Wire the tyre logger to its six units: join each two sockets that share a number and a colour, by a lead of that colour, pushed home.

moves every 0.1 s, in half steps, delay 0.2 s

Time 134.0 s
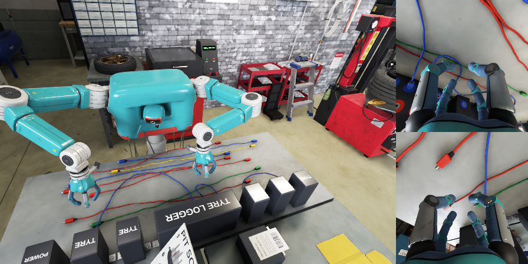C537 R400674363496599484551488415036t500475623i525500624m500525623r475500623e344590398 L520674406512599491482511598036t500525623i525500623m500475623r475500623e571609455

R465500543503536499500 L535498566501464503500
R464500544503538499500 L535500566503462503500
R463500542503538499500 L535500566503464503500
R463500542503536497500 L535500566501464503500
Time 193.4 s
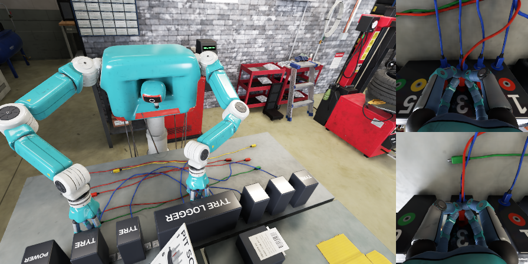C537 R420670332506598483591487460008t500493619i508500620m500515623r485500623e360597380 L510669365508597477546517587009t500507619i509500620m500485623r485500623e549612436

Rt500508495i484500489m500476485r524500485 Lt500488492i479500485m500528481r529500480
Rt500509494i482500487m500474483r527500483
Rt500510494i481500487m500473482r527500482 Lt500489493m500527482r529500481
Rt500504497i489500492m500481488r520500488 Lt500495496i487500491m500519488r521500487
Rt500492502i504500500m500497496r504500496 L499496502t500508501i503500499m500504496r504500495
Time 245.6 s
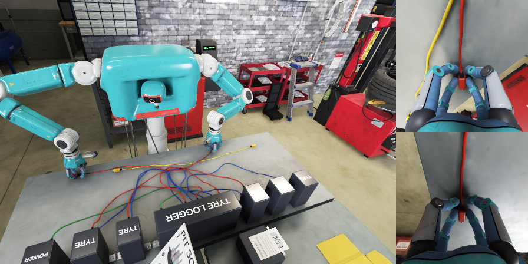C537 R368690407494600498461496408019t500485623i517500624m500517624r483500624e317589415 L533690464504600506401505484019t500515623i516500623m500482624r483500624e575633519

Ri486500492m500479488r521500488 Lt500488494i483500490m500521488r522500487
Ri488500493m500480489 Lt500490496i485500492r521500488
hold
Rt500506497i491500495m500483491r518500491
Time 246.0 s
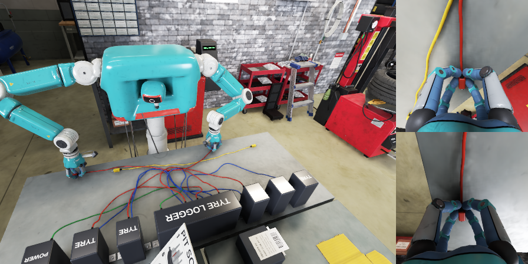C537 R368690407494600498462496408012t500490620i509500619m500515622r484500622e317589415 L533690464504600506401505484012t500510620i510500619m500485622r484500622e575633519

Rt500504498i494500497m500486493r515500493
R501498498
hold
hold
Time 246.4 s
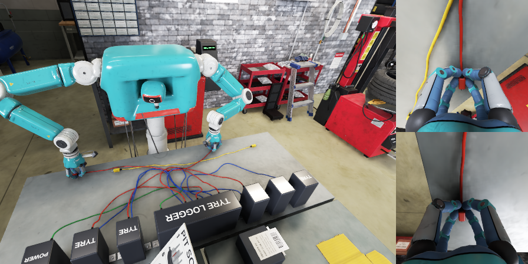C537 R368689407494600498462496408013t500489620i509500619m500515622r484500623e317589415 L533690464504600506401505484012t500510621i510500620m500485622r484500622e575633519

hold
R501476496498496499500 L502474494500506500500e514488486
R506452489496490499500 L507448488500516500500
R520432482494484500500 L516432480501526498500
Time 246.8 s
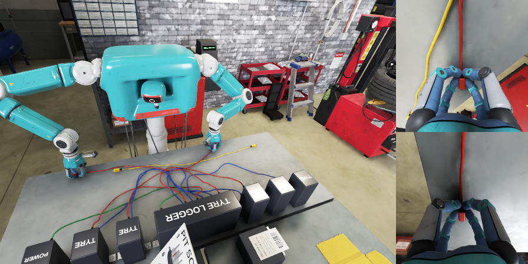C537 R368689407494600498462496408013t500489620i509500619m500515622r484500623e317589415 L533690464504600506401505484012t500510621i510500620m500485622r484500622e575633519

R538426478492478497500 L524432475501532498500
R565438473491474497500e517494470 L535446475503536499500
R588460470491472495500 L543464475503538499500
R601478473493472495500 L548478475500538500500
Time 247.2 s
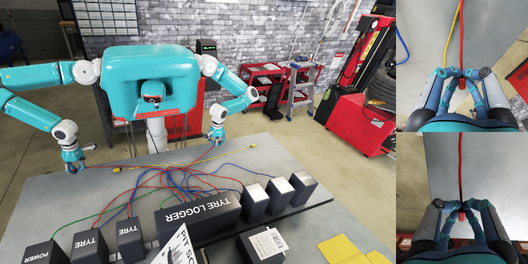C537 R374675402496600492474491404013t500489620i509500619m500515622r484500623e317581415 L537676459506600505400506504012t500510621i510500620m500485622r484500622e581627512

R602486482493472495500 L548484475500538500500
R599490492491474495500 L549488477501538498500
R596492499492474493500 L549488477501540498500
R595494507492474493500 L551490478501540498500
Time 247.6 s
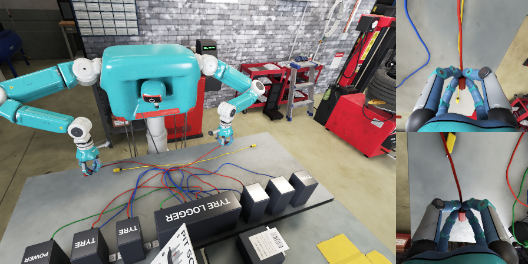C537 R396671397502599486495486401013t500489620i509500619m500515622r484500623e326591404 L547672454507600504406506532012t500510621i510500620m500485622r484500622e587617510

R594494511492474493500 L551492478501538498500
R593492509494474493500e576542456 L551494478499538497500
R596492499494474493500 L551494478498538499500
R598494495495474492500 L551492478500538500500
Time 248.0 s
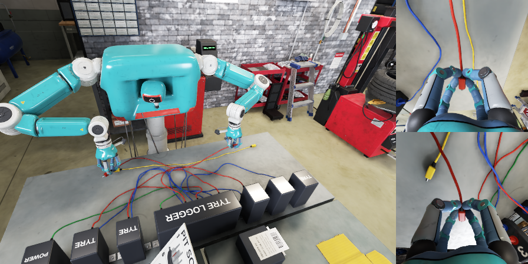C537 R416670398510598482513481403013t500489620i509500619m500515622r484500623e340605394 L558670449509600502419506558012t500510621i510500620m500485622r484500622e591608510

R598494494495474492500 L551492478501540498500
R598494494495474492500 L551494478499540497500
R598492495495474492500 L551494478499538497500
R598492495497474490500e578504480 L551494478499538497500
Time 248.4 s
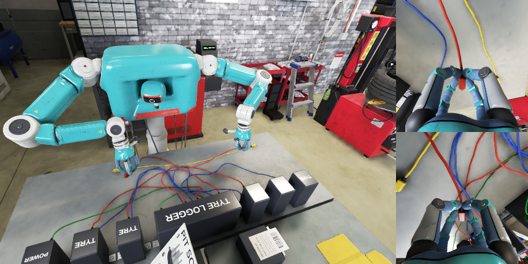C537 R438669397519596481530476408013t500489620i509500619m500515622r484500623e357611386 L569669444510599499439507579012t500510621i510500620m500485622r484500622e593602510

R598492494497474490500 L551494478501540498500
R598494494497474490500 L551492478501540498500
R598494494497474490500 L553492479499538497500
R598492494497474490500 L550494480499538497500
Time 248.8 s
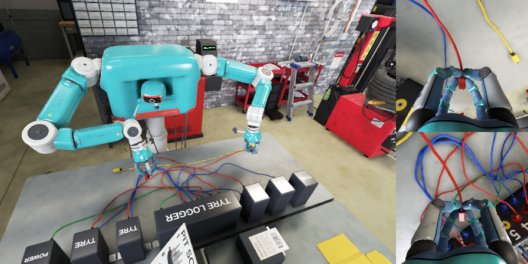C537 R459668396528594483546471416013t500489620i509500619m500515622r484500623e374613382 L580669439510599496464508593012t500510621i510500620m500485622r484500622e594598510

R598492494497474490500 L550492480498538499500
R598494495498474489500e570490500 L551492478498540499500
R598494494498474489500e570488502 L551492478499540497500
R598492494499472491500t500505497i492500496m500484492r517500492 L551494478499538497500
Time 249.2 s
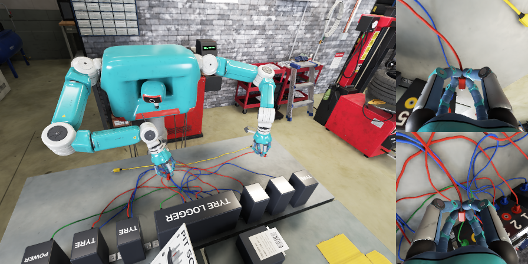C537 R481667394538592488559466427013t500489620i509500619m500515622r484500623e390613381 L591668434509599492491509599012t500510621i510500620m500485622r484500622e594595509

R596494493499472491500t500507497i490500495m500482491r519500491 L551496476501538498500
R595496484500474489500 L551498472501540498500
R588502475502474490500t500508496i489500494m500481490r520500489 L547500466498538499500
R563510463502478490500t500509495i488500493m500479489r521500488 L539506459498532499500
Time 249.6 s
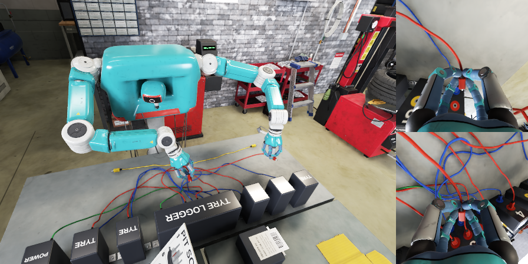C537 R503667393546589495570461440013t500489621i509500620m500515622r484500623e406611383 L602667429507599489520509598012t500510621i510500620m500485622r484500622e595595506

R536514456500484494500i487500492m500478488r522500487 L527514455499524497500
R518512456500490496500t500509495 L518510456499516497500
R512504466i487500492 L514504462500508500500
R508500477 L509500476500504500500
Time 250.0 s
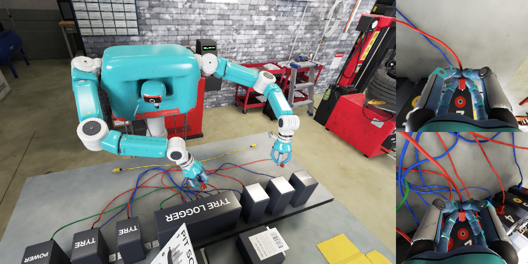C537 R515669384550586503576458451012t500490621i509500620m500515623r484500623e416611386 L610669420505599487540510591012t500510621i510500620m500485622r484500622e594599498

R506496485r523500487 L506498485
R502496490 L503498491
R500498496 L502498494
R501498498 L501496498
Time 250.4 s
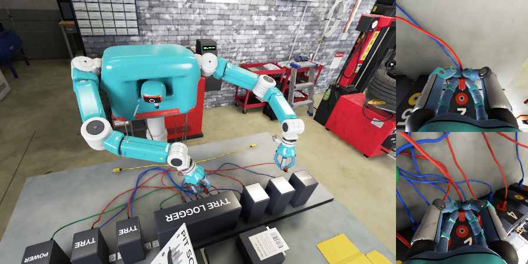C537 R517670379551586504576457451012t500490621i509500620m500515623r484500623e419611388 L612670414504599487543510590012t500510621i510500620m500485622r484500622e592602491

L500496500
L500496500
hold
hold
hold
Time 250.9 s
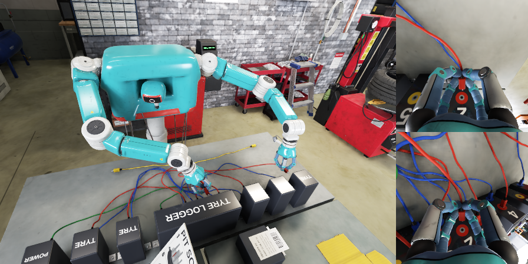C537 R517670379551586504576457451012t500490621i509500620m500515623r484500623e420611388 L612670413505599487543510590012t500510621i510500620m500485622r484500622e592602490

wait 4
R502496488 L505496487502500501500
R508496473 L508496471506500502500
R512498468498498499500 L511498466506500502500
R510498472 L510498472506500502500
R508496479 L507498481
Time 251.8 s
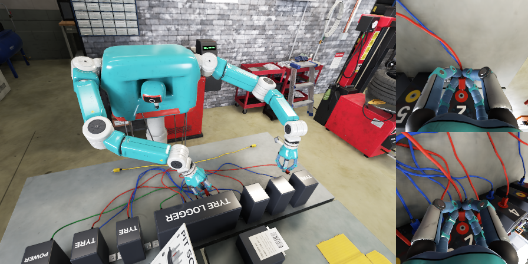C537 R518670376551586503576457451012t500490621i509500620m500515623r484500623e421610388 L613670411504599489543509590012t500510621i510500620m500485622r484500622e591603485

R505496487 L503496486
R502498490 L504496489
R503498492 L503496491
R501498492 L503498492
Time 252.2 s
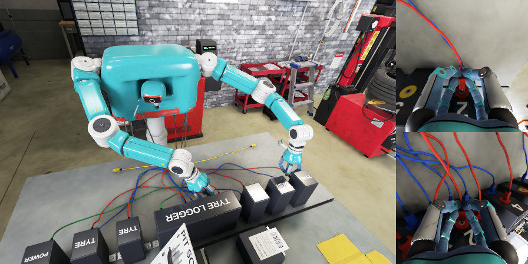C537 R520670370551586503576456452012t500490621i509500620m500515623r484500623e425609390 L615670405503600491543507590012t500510621i510500620m500485622r484500622e589604478

R502496490 L501496492
hold
Rt500510494
hold
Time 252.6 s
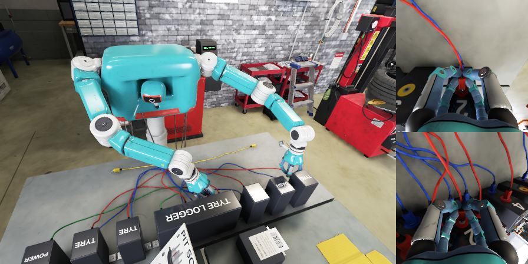C537 R520670369551586503577456453012t500490621i509500620m500515623r484500623e426609391 L615670404503600492543507590012t500510621i510500620m500485622r484500622e588604475

hold
R500498489498502499500t500516490i479500485m500470480r531500479 L503496492491500497500t500484489i477500483m500530480r530500479
R501496485496502499500t500519487i475500480m500466474r534500474 L504496489485500494500t500479484i470500475m500536472r536500471
R501496479492500497500i475500480r535500474 L504494482485500494500t500478484i470500474m500536471r537500470
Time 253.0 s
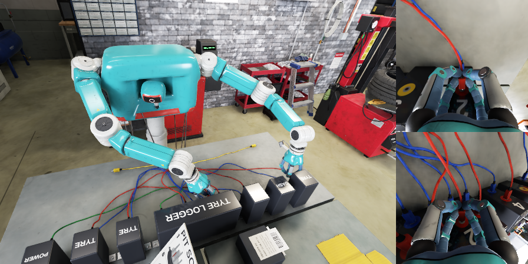C537 R520670369551586503576457452012t500490621i509500620m500515623r485500623e426609391 L615670404503600491543507590012t500510621i510500620m500485622r484500622e588604475

R503496475492500497500i476500481 L507492475487498495500i471500475m500536470
R503494474492502497500i476500482m500467475r534500475 L507490475r537500469
R503494474t500517488 L506490477
Ri477500482m500468476
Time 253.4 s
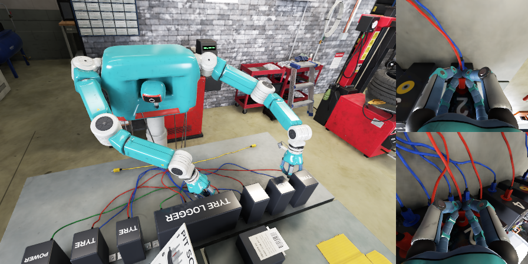C537 R520670368552586501576454454011t500491620i508500619m500515623r485500623e426609391 L616670403506598484542512590010t500509620i508500620m500485623r485500623e589605478

R501496479
Ri477500483r533500476 Lt500480485i472500476m500536471r536500470
hold
R501496481 L506492479
R500496489 L505494487
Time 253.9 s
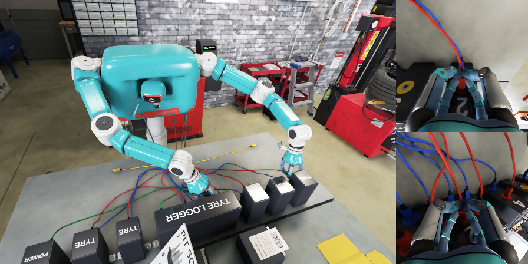C537 R520670368552585500576454454011t500491620i508500619m500515623r485500623e427609391 L616670403506599484542512590010t500509620i508500620m500485623r485500623e588605478

R499498497 L501496496
R497498501 L499498502
R499498504 L499498504
R499496504 L499498504
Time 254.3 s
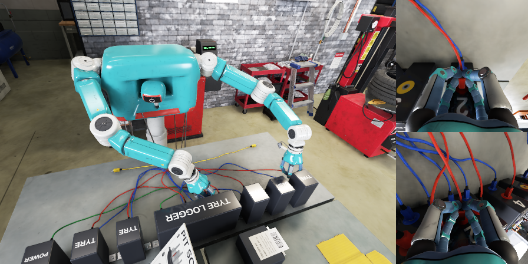C537 R520670368552585499576453454011t500491620i508500619m500515623r485500623e426609391 L616670403506598483543513590010t500509620i508500619m500485623r485500623e589605480

hold
R499496504
hold
Rt500516489i478500483m500468477 Lt500481486i473500477m500535471r536500471
Rt500509493i486500490m500477484r524500484 Lt500488492i481500486m500527481r528500481
Rt500496500i503500500m500494495r506500495 Lt500503499i500500498m500508494r508500494
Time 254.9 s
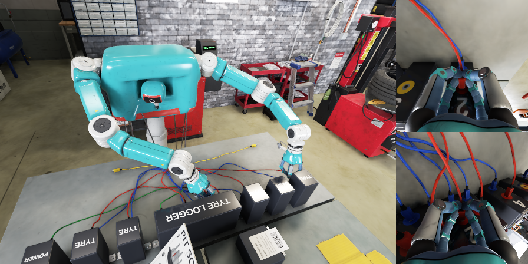C537 R520670368552585499575453454011t500491620i507500619m500515623r485500623e425609390 L616670403507598482542514590010t500509620i508500619m500485623r485500623e590605481

Rt500486503i516500504m500508500r492500500 Lt500514503i515500503m500492500r493500500
Rt500484503i518500504m500510500r490500500 Lt500516503i517500503m500490500r490500500
Rt500485503i517500504m500510501r490500501 Lt500515503i518500504m500489501r490500501
R496498499t500495501i508500502m500506501r491500501 Lt500506501i509500502m500493501
Ri502500500m500502500r492500500 Lt500501500i502500501m500498500r498500500
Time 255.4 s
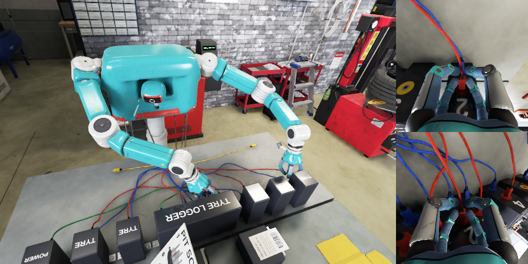C537 R520670368552585499575453454027t500480622i518500622m500520622r481500623e425609390 L616671403507598482542513590026t500520622i518500621m500480622r480500622e590605481

Rt500502500i499500500r492500501
Rr492500501 Lt500499500m500501500r501500500
R494500498r491500502 L499496502
R494498500e496494494 L499494504
R492492504 L497488509
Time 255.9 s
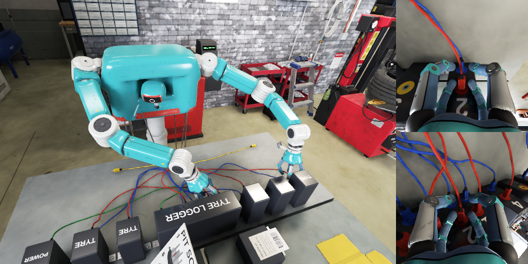C537 R521669369553585499576453455037t500475623i525500623m500525623r477500622e425609390 L616671403507598482542514590038t500525623i525500623m500475623r475500623e590605481

R486478514501508503500 L491476518500494500500
R476468525500516504500 L488464527500488500500
R456472537499524508500r499500501 L482470542502478501500
R435486542500530511500r504500500 L478484554503470503500e514476548
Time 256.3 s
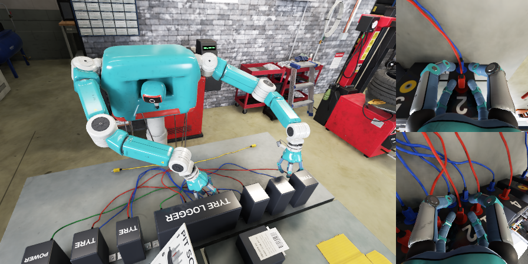C537 R519667370552586498575453453036t500475623i525500623m500525623r471500624e423608388 L615668405507598482541514590037t500525623i525500623m500475623r475500623e591603484

R423498542500534511500r506500499 L477496556501466503500
R420504539502536511500 L476502553501466503500
R419508541504536512500 L476508555503466503500
R422506539504536512500 L477508556503466503500
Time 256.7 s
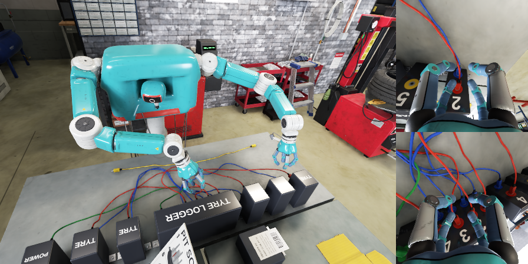C537 R507665378545589488567458438036t500475623i525500623m500525623r472500624e412606382 L611665415510598485522513597037t500525623i525500623m500475623r475500623e594599494

R420508539505534510500 L478508554501466503500
R420508539505534510500 L478508554501466503500
R418508538505534510500 L478508554501466503500
R420508539505536510500e464514500 L478508554501466503500
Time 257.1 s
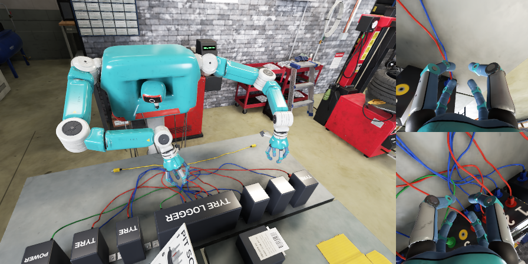C537 R489667386533592480552465422036t500475623i525500623m500525623r475500623e402608381 L606667427511599489497511599037t500525623i525500623m500475623r475500623e594597503

R420508539507536511500 L478508554501466503500
R418508538508534512500 L476508553501466503500
R418508538509534510500 L476508553501464503500
R420508539507534509500 L478508554501464503500
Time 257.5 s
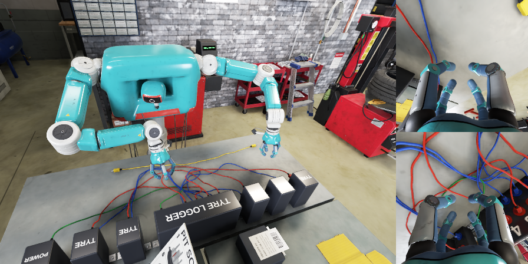C537 R472669394520595477532471410036t500475623i525500623m500525623r475500623e394612381 L602669438512599493471510595037t500525623i525500623m500475623r475500623e594594511

R420508537507534509500 L478508554500466504500
R419508536510534508500 L478510554500466504500
R418508538511534506500e445516516 L478510554501466503500
R418508538511534506500 L479508552501466503500
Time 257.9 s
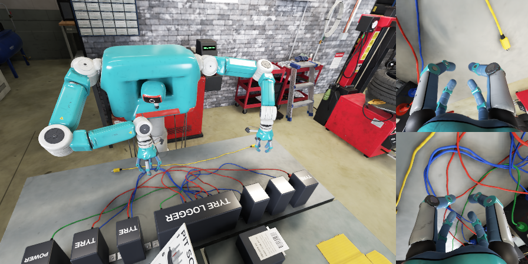C537 R454671402508597479509478403036t500475623i525500623m500525623r475500623e384617383 L597672449511599497448509585037t500525623i525500623m500475623r475500623e594589518

R418510538511534506500 L478508554500466504500
R418510538511534506500 L478508554500466504500
R419510536511534506500 L476508553499466504500
R421510535511534504500 L478512549499468502500
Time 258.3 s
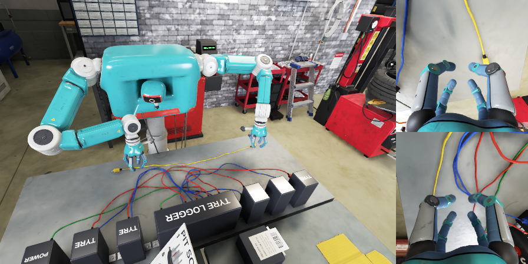C537 R436674410500599486485486402036t500475623i525500623m500525623r475500623e371621387 L592674461509600500428507569037t500525623i525500623m500475623r475500623e593584524

R438514528509528503500 L484516539499472502500
R459520519508522503500 L490518528499478502500
R479522509504514501500e476502513 L496522516499486502500
R492522504502508501500 L498522506499492502500
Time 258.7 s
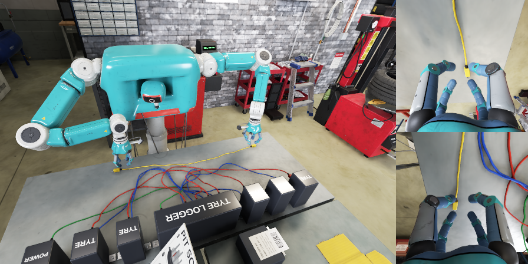C537 R419677417494600494462493408036t500475623i525500623m500525623r475500623e356623394 L588677471508600502413506550037t500525623i525500623m500475623r475500623e592580528

R498514499502504501500 L499514502502496501500
R500508500 L499506502502498501500
hold
L500498500
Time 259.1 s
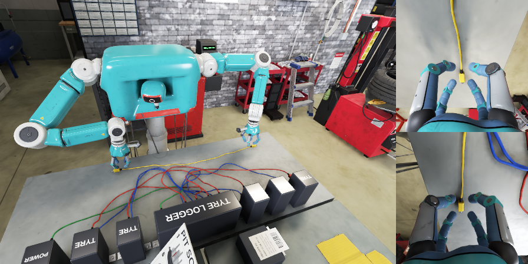C537 R417681418493600497456494411036t500475623i525500623m500525623r475500623e353624396 L587682473506600502410505543037t500525623i525500623m500475623r475500623e591583528

R499498502500502500500
hold
L500498500
hold
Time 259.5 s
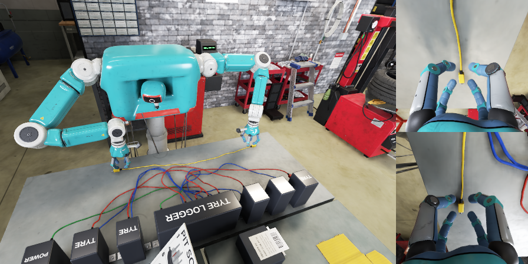C537 R417682418493600498455495411036t500475623i525500623m500525623r475500623e352624396 L587682473506600503410504543037t500525623i525500623m500475623r475500623e591583528

hold
R494510498 L512508502498494499500
R490522498 L524518505498490499500
R490524498500502500500 L521522506500490500500
R496520500 L513520505500494500500
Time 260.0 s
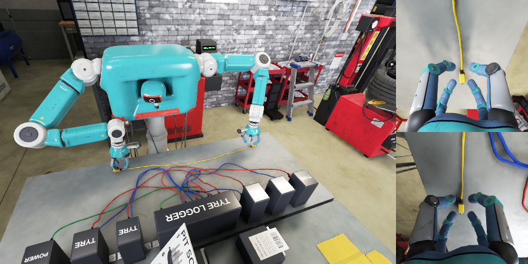C537 R416684418493600498455495411036t500475623i525500623m500525623r475500623e352624397 L589683473506600502408505540037t500525623i525500623m500475623r475500623e591584529

R498516499 L506518502
R500514500 L502518501
R499512502 L500514500
R499508502 L500510500
